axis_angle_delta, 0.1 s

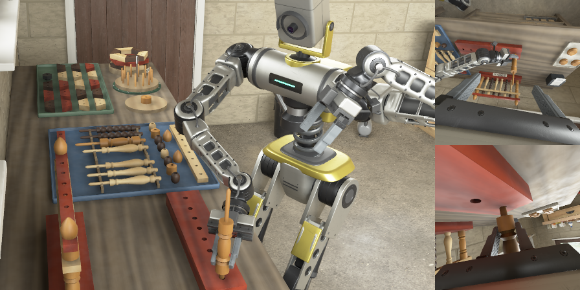R 545 190 89, 75 44 -50, -50 86 0, 33. L 367 274 395, 41 -34 -85, 64 77 0, 110. Base. Camera 1392 913 918, -67 -61 -43, -69 72 6

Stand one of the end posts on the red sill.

right position: 0.0 -0.1 -1.0; rotation: -0.68 -0.38 -0.62 0.1; gripper: 2.3
left position: 0.0 0.0 0.0
base: 0.0 0.0 0.0
